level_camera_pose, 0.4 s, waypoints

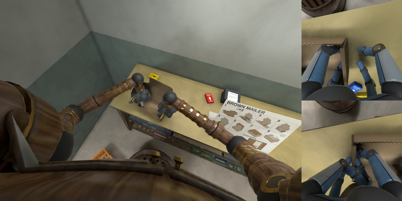R 119 883 378, 3 100 9, -23 -8 97, 0, tips 0 34 114, 21 2 180, 3 20 182, -11 -1 179. L -81 891 494, 1 100 -1, -98 1 -22, 57, tips 0 37 179, 39 -4 180, 3 -40 179, -37 0 179. Base. Camera 917, 0 87 49, 100 0 0
R530721345503600509477492597000t500500500i500500500m500500500r500500500 L480723374501600499402501478057t500500500i500500500m500500500r500500500 B500500500

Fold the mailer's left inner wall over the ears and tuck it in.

R531723344503600508477493597000t500492516i492491495m495489496r509504495 L477723375500600500403500478044i497510497m491506499
